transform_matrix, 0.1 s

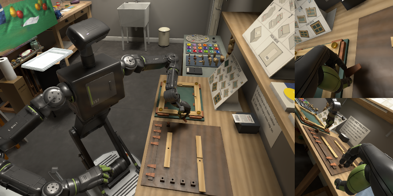R 384 -221 152, 8 50 -86, 14 85 51, 36, tips 15 22 124, 24 72 125, 6 72 125, -10 40 66, -22 39 59. L 350 387 75, -4 -2 -100, -36 -93 4, 9, tips 15 -30 125, 15 -65 125, 6 -43 68, -10 -41 61, -21 -40 55. Base. Camera 840 -385 926, -57 54 -61, 70 71 -3
right matrix: -0.988 0.138 0.075 0.384 0.157 0.851 0.502 -0.221 0.005 0.507 -0.862 0.152; gripper: 0.036; thumb: 0.015 0.022 0.124; index: 0.024 0.072 0.125; middle: 0.006 0.072 0.125; ring: -0.010 0.040 0.066; little: -0.022 0.039 0.059
left matrix: 0.930 -0.365 -0.041 0.350 -0.366 -0.930 -0.022 0.387 -0.030 0.035 -0.999 0.075; gripper: 0.009; thumb: 0.015 -0.030 0.125; index: 0.015 -0.065 0.125; middle: 0.006 -0.043 0.068; ring: -0.010 -0.041 0.061; little: -0.021 -0.040 0.055
base: 0.000 0.000 0.000

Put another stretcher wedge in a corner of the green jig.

right matrix: -0.988 0.138 0.075 0.384 0.157 0.851 0.502 -0.222 0.005 0.507 -0.862 0.152; index: 0.024 0.073 0.125; middle: 0.006 0.073 0.125; little: -0.021 0.039 0.059
left matrix: 0.993 -0.102 -0.050 0.335 -0.104 -0.994 -0.024 0.429 -0.048 0.029 -0.998 0.075; gripper: 0.000; thumb: 0.016 -0.035 0.123; index: 0.015 -0.061 0.124; ring: -0.010 -0.040 0.061
